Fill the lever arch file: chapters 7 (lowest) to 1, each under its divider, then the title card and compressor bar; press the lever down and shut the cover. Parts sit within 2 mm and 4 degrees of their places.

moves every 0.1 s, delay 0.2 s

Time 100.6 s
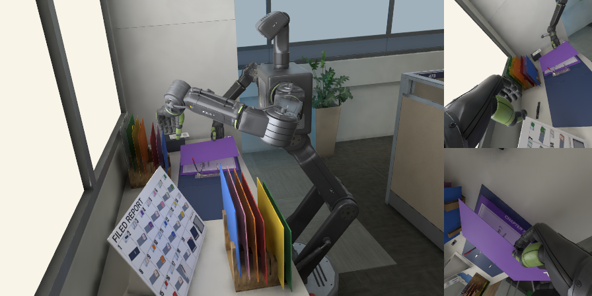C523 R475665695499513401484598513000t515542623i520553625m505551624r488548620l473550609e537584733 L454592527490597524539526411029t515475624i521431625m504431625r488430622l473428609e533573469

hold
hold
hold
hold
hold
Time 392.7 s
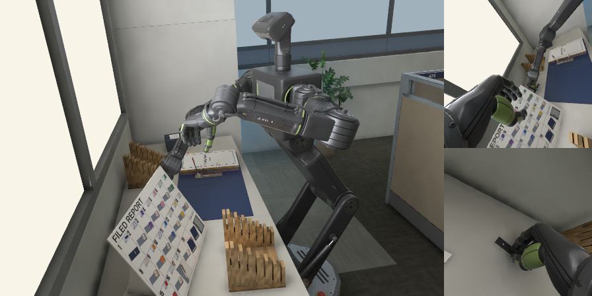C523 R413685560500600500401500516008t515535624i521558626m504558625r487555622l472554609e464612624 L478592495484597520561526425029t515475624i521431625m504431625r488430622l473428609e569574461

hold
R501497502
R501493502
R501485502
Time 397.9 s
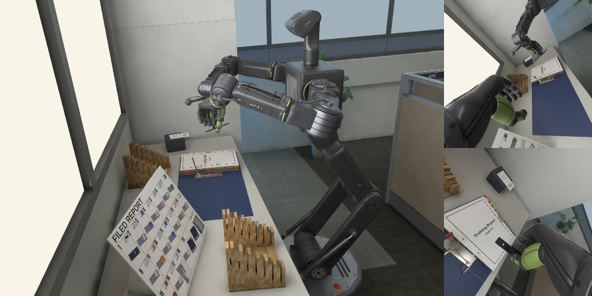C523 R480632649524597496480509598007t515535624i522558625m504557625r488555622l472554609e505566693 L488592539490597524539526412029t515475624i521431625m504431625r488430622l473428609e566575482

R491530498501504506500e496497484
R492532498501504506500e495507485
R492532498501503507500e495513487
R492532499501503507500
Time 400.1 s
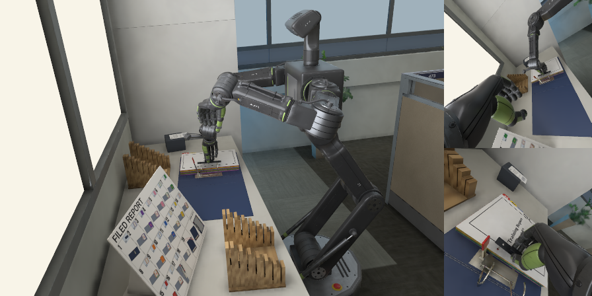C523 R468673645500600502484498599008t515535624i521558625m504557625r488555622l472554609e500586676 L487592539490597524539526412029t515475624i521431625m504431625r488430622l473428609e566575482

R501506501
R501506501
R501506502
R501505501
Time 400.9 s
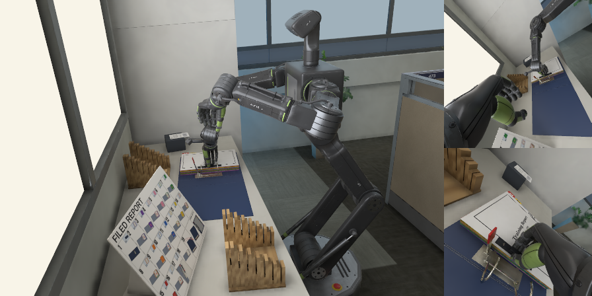C523 R468677644500600502483498598008t514535625i521558626m505557626r488555621l472554609e501591676 L488592539490597524539526412029t515475624i521431625m504431625r488430622l473428609e566575482

hold
Rt500522491i499488495m500496498r500496498 Lt500495500i500505500m500505500r500505500l500505500
Rt503535483i499481492m500492497r501495498
Rt504540478i499478490m500490496r501494497 Lt500495500i500505500m500505500r500505500l500505500
Rt504540478i499477490m500489496l500499500 Lt500495500i500505500m500505500r500505500l500505500
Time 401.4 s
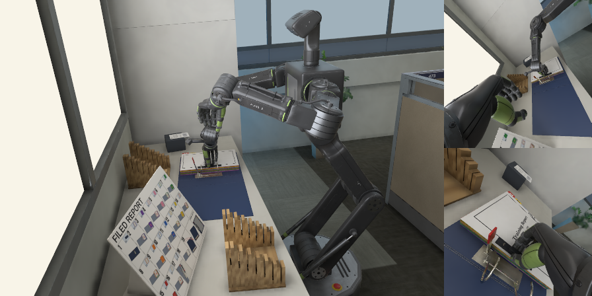C523 R468677644500600502483498598007t514535625i521558625m504557625r488555621l472554609e501591676 L487592539490597524539526412025t515473625i521433626m504433625r488433622l473431609e566575482

Ri498477489 Lt500496500i500505500m500505500r500505500l500505500
R502502502m501489495 Lt500495500i500505500m500505500r500505500l500505500
Ri500477489 Lt500495500i500506500m500505500r500505500l500505500
Lt500495500i500506500m500505500r500505500l500505500
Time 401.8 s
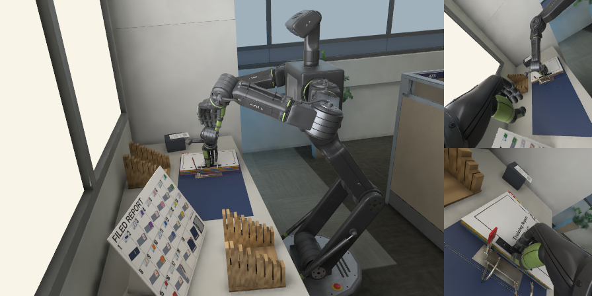C523 R468677644500600502483498598006t515536624i522557626m504557625r488555621l472553609e501591676 L487592539490597524539526412011t515467625i521440626m504440625r488440622l472438609e566575482

Lt500495500i500506500m500505500r500505500l500505500
Lt500495500i500506500m500505500r500506500l500505500
Lt500495500m500505500l500505500
Lt500495498i500504498m500502499l500503500
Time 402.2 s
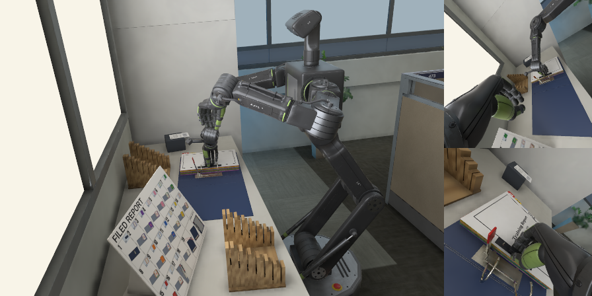C523 R468677644500600502483498598006t515536624i522557626m504557625r488555621l472553609e501591676 L488592539490597524539526412000t515461625i521447626m504446625r488446622l472444609e566575482

Rt501522491i498488495m500495498r500497499 L500500505500499500500t502482493i499511496m500505498
Rt500501500i500499500m500499500r500499500 L499504510500498500500t502478491i499512495m500506497
R501501501t500498500i500502500m500502500r500502500l500502500 L496511521499495499500t502487496i499508497m500503499
R501498501t500497500i501504500m500505500r500505500l500505500 L492518533499492498500t501498500i499504499m501500500
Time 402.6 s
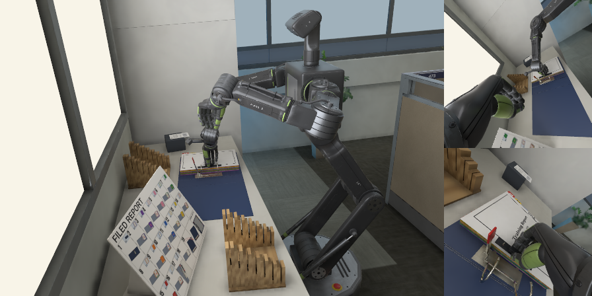C523 R468677644500600502483498598006t515535624i521557626m504557625r488555621l472553609e501591676 L487592540490597524540526412000t515456623i521449626m504450625r488449622l472447609e566575482

R501491501t500495499i500506499m500507500r500505500l500511500 L489524544500490497500t501500500i499502499m501500500
R501482501i500505499m500505500r500506500l500509500 L488527549500488497500
R500475504498501500500t500491500i499510500m500510500r500510500l500511500 L488528552500487498500i500503499m500501500e472498511
R498470510496501500500t500488500i499512500m500512500r500515500l500514500 L488530552500487499500t500497499
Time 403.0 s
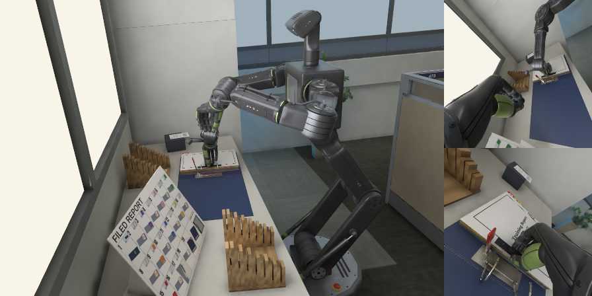C523 R468675644500600501483499598016t515531624i522562625m504562625r488560621l472560610e501589677 L483601555491597522552523418000t515457624i521448626m505449625r488449622l472447609e558576484

R495469519491501500500r500511500l500513500 L488530552500487501500
R492471530486502500500t500494500m500506500r500507500 L488532552501488503500
R489475540481504500500e519481560 L487533551502488504500t500498499
R487479547477504500500 L487533550502488505500
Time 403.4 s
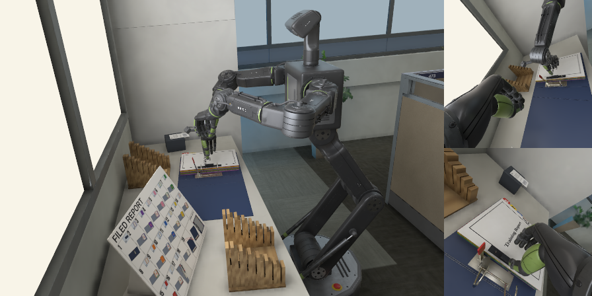C523 R466661651500599489485511598040t515519624i521574625m504574625r488574621l472576610e503580692 L477617579488597519568522430000t515457624i522448626m504450625r488449622l472447609e544577491

R487480550475504500500r500501500 L487533550502489506500
R486481552475504500500 L487533550501488506500t500497499
R486482552475505500500 L487533549501488506500
R486483552474505500500e535503536 L486533549502488506500e472541550
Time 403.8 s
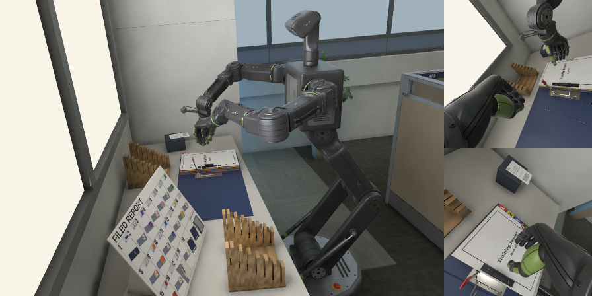C523 R461654668498591459490541591042t515518624i521575625m504575625r488575621l472577610e518577719 L472630598480596519576528441000t514458624i522448626m504450625r488449622l472447609e528589505

R487484547476504500500 L486533547502487505500e477538553
R489485540480503500500 L486532546501487504500
R492489530484502500500 L486529542499487501500
R495491520489502500500 L486524536498486497500
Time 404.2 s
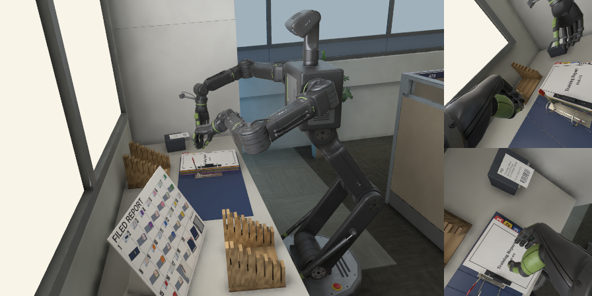C523 R454645691493568427495573568042t515518624i521575625m504575625r488576621l472577610e531579731 L465646622470594516584534458000t514458624i522448626m504450625r488449622l472447609e518605528

R498495511494501500500 L488517526498487495500
L491511517498491495500e493501535
L495505508498494496500
Lt501497499
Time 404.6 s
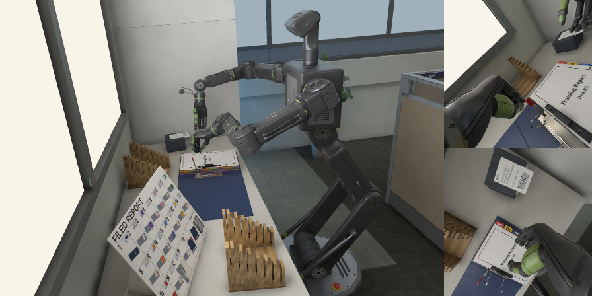C523 R453643697492559419496581559042t515518624i521575625m504575625r488576621l472577610e533580732 L460654634473596509591529471000t514458624i522448626m504450625r488449622l472447609e515610547

hold
R501498499
hold
hold
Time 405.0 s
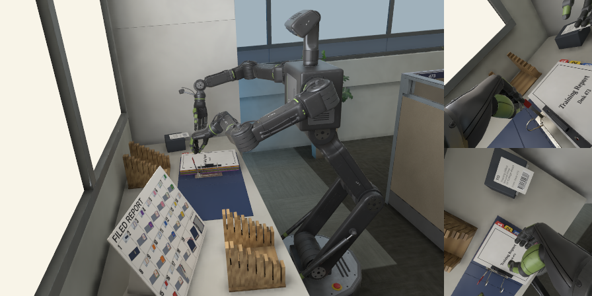C523 R453643697492559420496580559042t515518624i521575625m504575625r488576621l472577610e533580732 L459655635475597507593526474000t515458624i522448626m504450625r488449622l472447609e514610550

hold
hold
hold
R502498497 L502499498
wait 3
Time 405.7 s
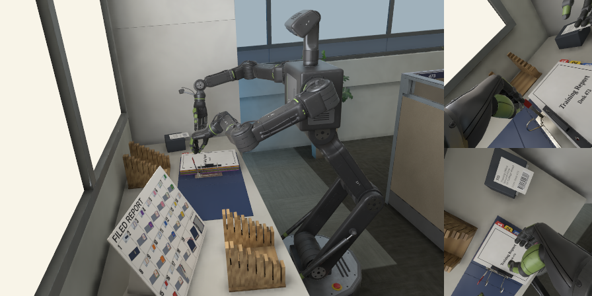C523 R453643696492559420496580559042t515518624i521575625m504575625r488576621l472577610e533580732 L460655635475597507593526474000t515458624i522448626m504450625r488449622l472447609e514610549

L502503499
L503507499
L502513499501500500500
L500517499
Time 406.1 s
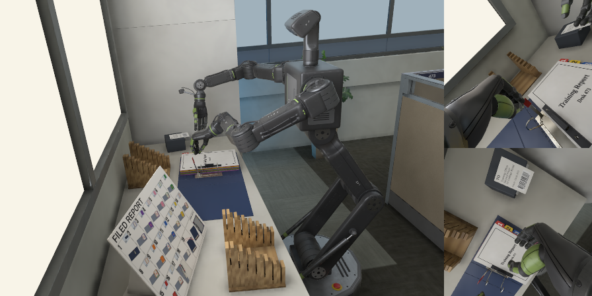C523 R453643696492559420496580559042t515518624i521575625m504575625r488576621l472577610e533580732 L460657635475597507593526474000t515458624i522448626m504450625r488449622l472447609e515611549

L496520499
L492519499
L488517498
L485513498
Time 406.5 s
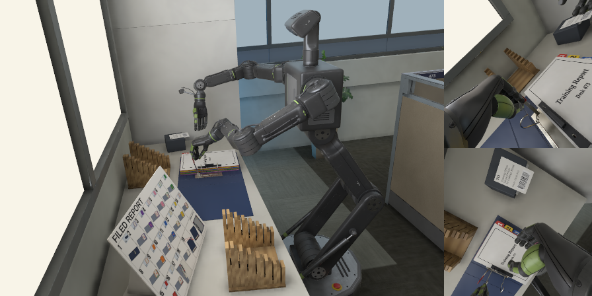C523 R453643696492559420496580559042t515518624i521575625m504575625r488576621l472577610e533580732 L457666635475597507593526474000t515458624i522448626m504450625r488449622l472447609e516615551

L483512497
L483512497e498499511
L484514497
L485514498
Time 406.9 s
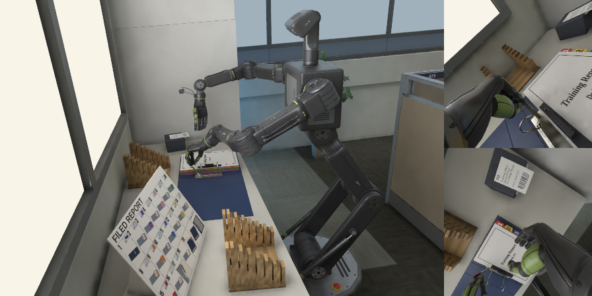C523 R453643696492559420496580559042t515518624i521575625m504575625r488576621l472577610e533580732 L450671634475597507593526474000t515458624i522448626m504450625r488449622l472447609e517616554

L488516498
L491515499
L495512498
L498507499
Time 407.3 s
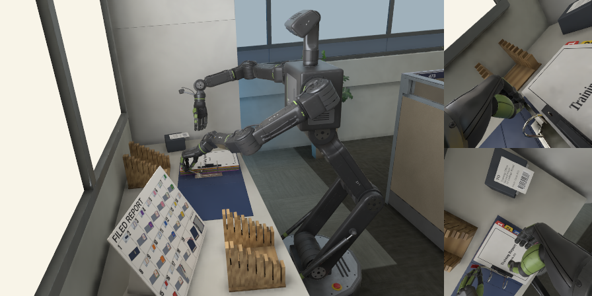C523 R453643696492559420496580559042t515518624i521575625m504575625r488576621l472577610e533580732 L444678634475597508593526474000t515458624i522448626m504450625r488449622l472447609e517618559

L500503499
L501500499t500497499
hold
hold
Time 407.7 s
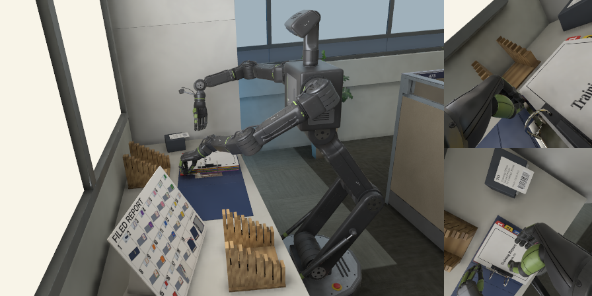C523 R453643696492559420496580559042t515518624i521575625m504575625r488576621l472577610e533580732 L443681634475597508593526474000t515458624i522448626m504450625r488449622l472447609e518619560

L501494499
L501489498
L501482494t500504500i500496500m499494500r499494501l499494501
L502476488t500515500i501485501m500488500r500489500l499488501
L506470479500503498500t500523501i501480501m500480501r500477501l500479500e493481470
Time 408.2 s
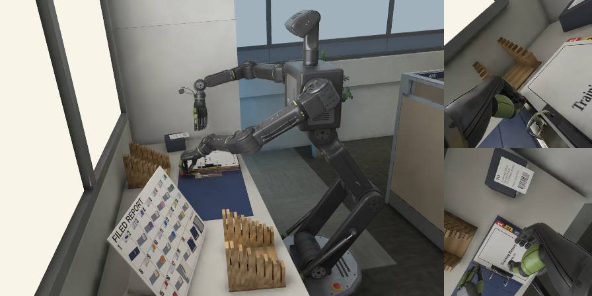C523 R453643696492559420496580559042t515518624i521575625m504575625r488576621l472577610e533580732 L443678633475597508593526474000t515458624i522448626m504450625r488449622l472447609e517617558

L511469469500507495500t500520501i500481500m500485500r501482500l501482499
L517471458500512493500i499489499m500486500r500488499
L523475451500516490500r500495499l501494499
L527480447500519489500i499498499e510464440
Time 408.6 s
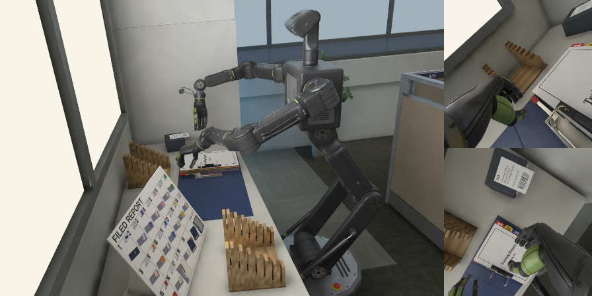C523 R453643696492559420496580559042t515518624i521575625m504575625r488576621l472577610e533580732 L448665620481598509591521465037t514480625i522427626m504430625r488426622l472425609e516609540

L531485446501521489500r500499500
L534492447502520490500
L535498447502518492500
L536505447502516495500
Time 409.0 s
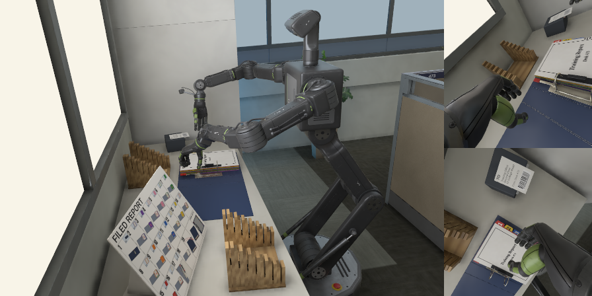C523 R453643696492559420496580559042t515518624i521575625m504575625r488576621l472577610e533580732 L459659600497599513582510443042t514482625i521425625m504425625r487424622l473422609e522595515

L537510447502514497500
L539514448503513497500
L539514448503514498500
L538514449502514499500
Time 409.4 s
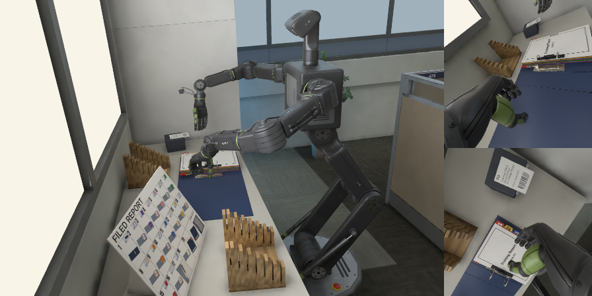C523 R453643696492559420496580559042t515518624i521575625m504575625r488576621l472577610e533580732 L476662576507599516566507425042t514482625i521425625m504425625r487424622l473422609e538593497

L537514452502515501500
L537514457502516505500
L535513461502517508500
L531512468501516510500
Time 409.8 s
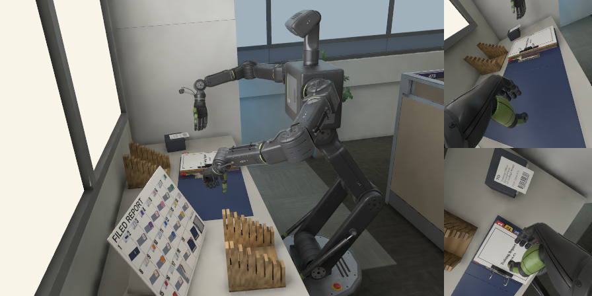C523 R453643696492559420496580559042t515518624i521575625m504575625r488576621l472577610e533580732 L491668555507598517548512413042t514482625i521425625m504425625r487424622l473422609e556596487

L526511475501514510500
L519508483501511508500
L512504489500507505500
L506501495
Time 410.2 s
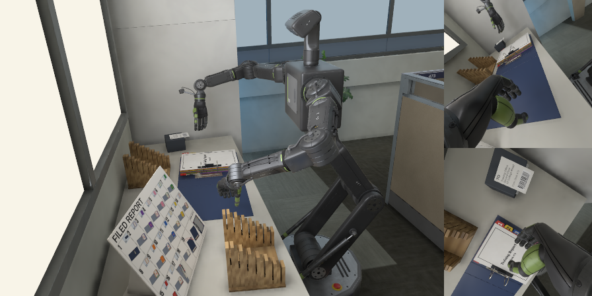C523 R453642696492559420496580559042t515518624i521575625m504575625r488576621l472577610e533580732 L501673544498598519529518406042t514482625i521425625m504425625r487424622l473422609e567596483

L502500499500501500500
hold
hold
hold
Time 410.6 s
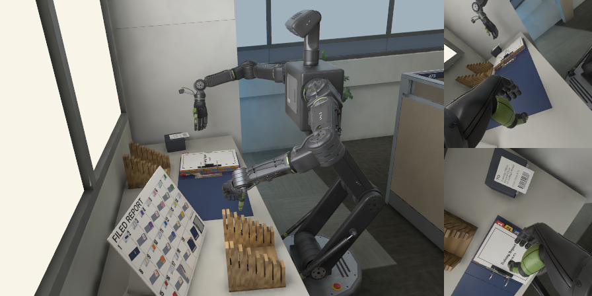C523 R453643696492559420496580560042t515518624i521575625m504575625r488576621l472577610e533580732 L503673543496598519524520405042t514482625i521425625m504425625r487424622l473422609e568596483

hold
hold
L501500501
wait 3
L503505500
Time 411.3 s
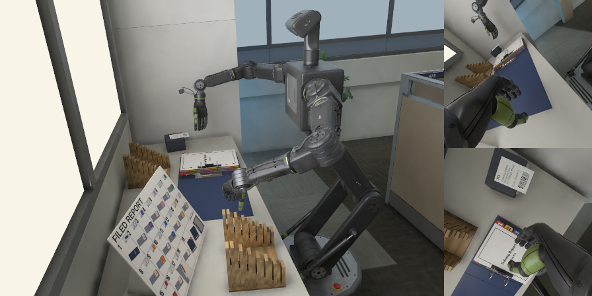C523 R453643696492559420496580560042t515518624i521575625m504575625r488576621l472577610e533580732 L503674543496598519524519405042t514482625i521425625m504425625r487424622l473422609e568596483

L505512501
L507517501500499501500
L507518501e497505502
L505515501
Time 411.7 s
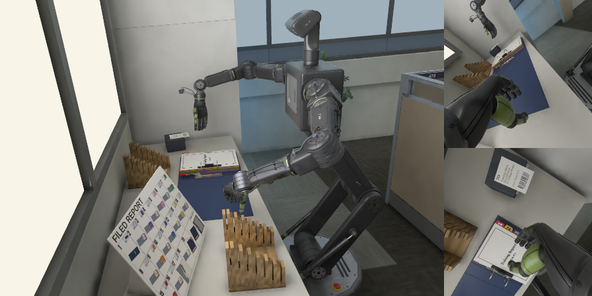C523 R453643696492559420496580560042t515518624i521575625m504575625r488576621l472577610e533580732 L504678543495598519525520405042t514482625i521425625m504425625r487424622l473422609e568598484

L502511501
L502508501
L501505501
L500503500
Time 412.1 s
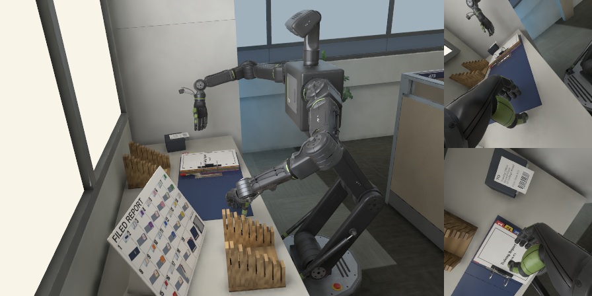C523 R453643696492559420496580560042t515518624i521575625m504575625r488576621l472577610e533580732 L506684544495598519525520405042t514482625i521425625m504425625r487424622l473422609e567600485

hold
L501501500
L501501500500500500500t500500499
hold
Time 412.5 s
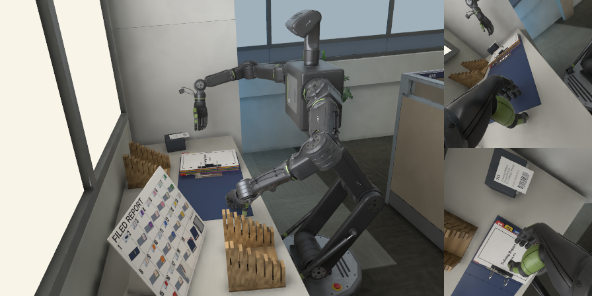C523 R453642696492559420496580559042t515518624i521575625m504575625r488576621l472577610e533580732 L505685544495598518525519405042t515482625i521425625m504425625r487424622l473422609e567600485

Rt500494500i500507500m500506500r500506500l500507500 L501501501
Rt500491500i500510500m500509500r500509500l501508500 L500500505
L500500510t500499500
Rl500504500 L500500511
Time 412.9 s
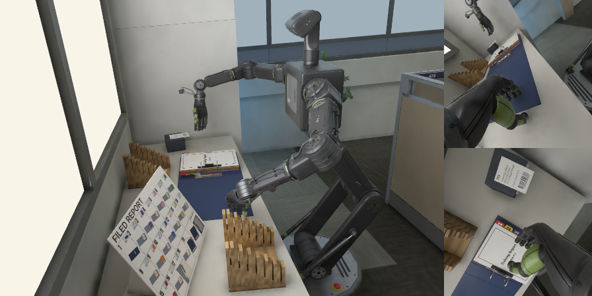C523 R453643696492559420496580560052t515514624i521580625m504580625r488580621l472583610e533580732 L505685544495598518525519405042t515482624i521425625m504425625r487424622l473422609e567600485

L500500511t500499501
L500499510
R501498499 L500499508
R500494497 L501499506t501496500
